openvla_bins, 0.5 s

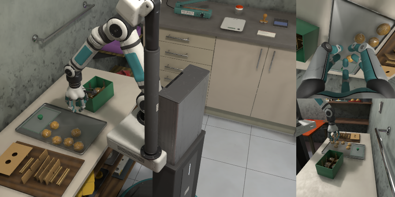R -382 47 1682, -7 77 64, -87 26 -41, 33, tips 0 -24 147, 23 -7 146, 15 20 147, -15 20 147, -23 -7 146. Base. Camera 1223, 0 -79 -62

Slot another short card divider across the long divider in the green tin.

112 184 57 125 161 164 53 128 128 128 128 128 128 128 128 128 128 128 128 128 128 128 128 128 128
